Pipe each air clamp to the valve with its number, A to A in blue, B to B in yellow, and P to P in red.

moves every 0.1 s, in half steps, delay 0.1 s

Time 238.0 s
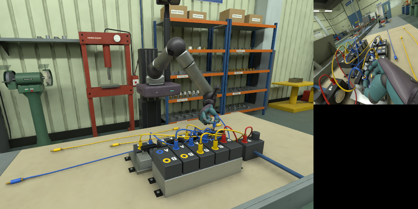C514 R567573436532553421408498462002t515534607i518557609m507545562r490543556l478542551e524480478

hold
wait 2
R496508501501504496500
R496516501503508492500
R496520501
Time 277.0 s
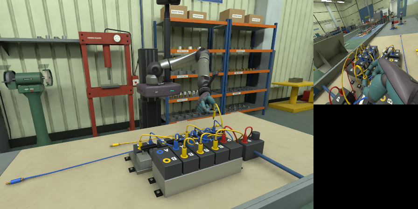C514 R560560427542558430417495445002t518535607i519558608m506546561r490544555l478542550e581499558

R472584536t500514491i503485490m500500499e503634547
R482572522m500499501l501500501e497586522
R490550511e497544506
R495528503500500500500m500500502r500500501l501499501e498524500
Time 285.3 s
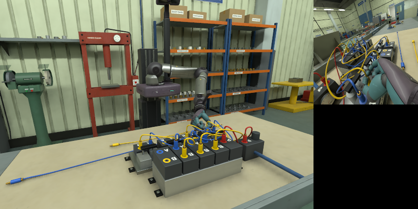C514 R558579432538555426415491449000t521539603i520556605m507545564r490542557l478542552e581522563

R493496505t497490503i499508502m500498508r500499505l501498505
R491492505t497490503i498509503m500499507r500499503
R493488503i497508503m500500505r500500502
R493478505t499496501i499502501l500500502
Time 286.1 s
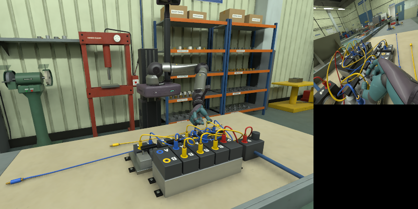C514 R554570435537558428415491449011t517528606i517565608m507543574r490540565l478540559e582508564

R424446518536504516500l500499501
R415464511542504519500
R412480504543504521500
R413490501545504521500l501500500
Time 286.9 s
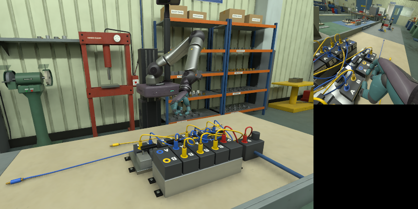C514 R526564438517591463414496450010t517529607i518565608m507543574r490540566l479539559e562459534

R416518493544504519500e418452400
R420528494543504521500e430476402
R424540492543504521500e442498402
R436560494542504519500
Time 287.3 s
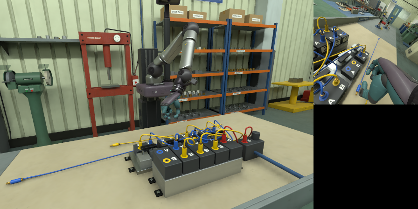C514 R512569437506599487413499451010t517529607i518565608m507543574r490540566l479539559e549453518

R452580497536504516500
R470586499524502512500
R484578499
R492554501
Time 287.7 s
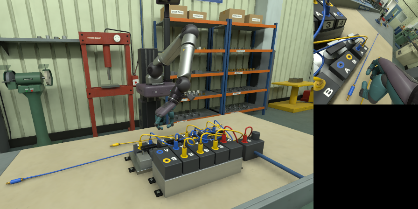C514 R506582437497600504412500452010t517529607i518565608m507543574r490540566l479539559e548462505

R496530501
hold
hold
hold
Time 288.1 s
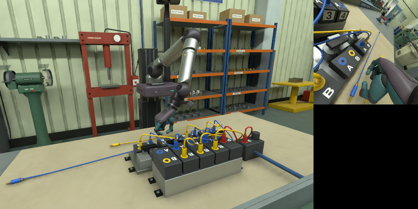C514 R505586437497600504412500452010t517529607i518565608m507543574r490540566l479539559e549465503

R500514498t500505500i500495500
R503530494500502500500
R505542493i500495500
R505544493t500502500i500495500
R503538496
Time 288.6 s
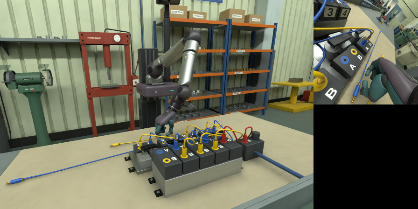C514 R506591436497600505412500453003t517534607i518560608m507543574r490540566l479539559e551471501

R500534498t500502500i500498500
R497528504t500502500
R493524509t500499499i500498499
R489516520t501504497i501493497m500500499r500500498l500500499
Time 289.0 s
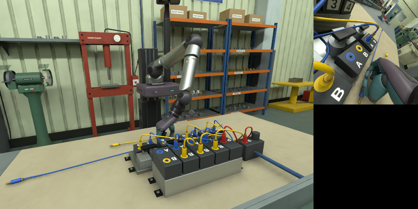C514 R506596436497600504412500453000t517536607i518557608m507543574r490540566l479539559e552475499

R483508530t501510494i502489494m500500497r500500497l500500497
R480502537t501512494i502490494r500500497l501500497
R478498539t500498502i499506502m499500502r500500502l500500501
R478498537i499506503m499500502r500500502l500500502
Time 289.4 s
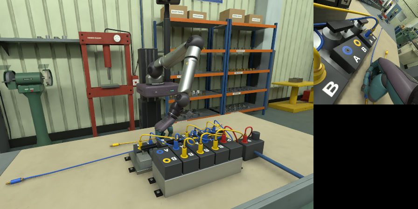C514 R504598441497600504412500453000t518540604i520551605m507543571r490540563l479539557e554475500

R481498533m500500503r500500502
R486498522r500500501l500500501
hold
hold
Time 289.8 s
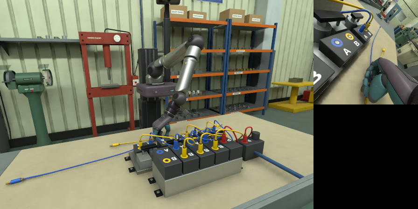C514 R501598446497600504412500453000t518537606i519556608m506543574r490540566l479539559e555474502

hold
hold
Ri499501501
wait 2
R498502500
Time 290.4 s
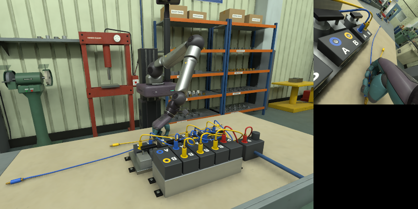C514 R501598446497600504412500453000t518537606i518557608m506543574r490540566l479539559e555474502

hold
hold
R498482498500500498500t499494500i498508500
R501460494t500492502i498511500
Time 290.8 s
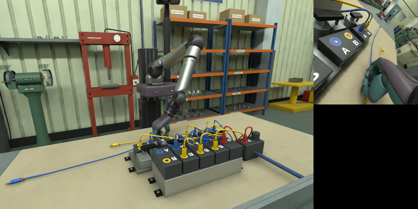C514 R501598446497600504412500453000t518537606i518557608m506543574r490540566l479539559e554474502

R499432496t500493501
R498418502t500497500i500502500e465426529
R495422505e467430529
R495436505e472444526
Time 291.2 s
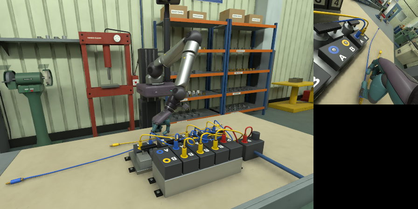C514 R502587445498600504412500453010t518530607i517566608m506543575r490540566l479539559e549463506

R495460503i500499500e483468518
Re493484509
hold
R498498502
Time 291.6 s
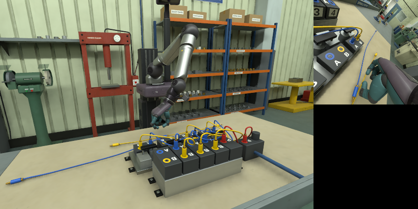C514 R501581446498600505412500453010t517529606i518565608m506543575r490540566l479539559e547459508

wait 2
R502502510502504498500
R507506521504510499500
R507508521509522497500
R504506515513534496500
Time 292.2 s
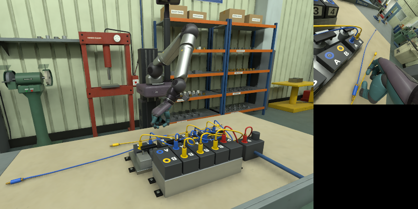C514 R502581448499600506410501456010t517529606i518565608m506543575r490540566l479539559e547459508

R501504508517542495500
R499502504517544495500
R501502504519544495500
R501502504517546495500
